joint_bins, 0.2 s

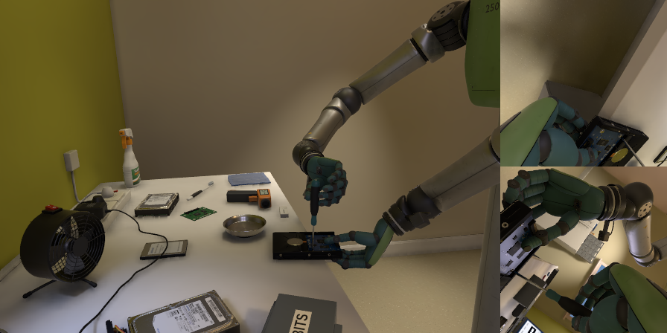R joints 45 36 -75 78 -22 37 -18, 569 -10 133, 73 67 -13, -68 73 -7, 13, tips 13 30 126, 21 58 124, 3 58 123, -12 66 122, -27 70 109. L joints 63 15 -126 87 -9 -52 -80, 527 -25 4, 84 -54 -6, -4 -18 98, 10, tips 16 -30 126, 22 -57 124, 4 -54 121, -12 -53 120, -28 -62 109. Camera 878 607 373, -25 -94 -24, -96 27 -4

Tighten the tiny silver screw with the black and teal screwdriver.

110 130 140 152 131 79 122 0 128 128 128 128 128 128 128 128 128 128 128 128 128 128 128 128 128 128 128 128 128 128 0 128 128 128 128 128 128 128 128 128 128 128 128 128 128 128
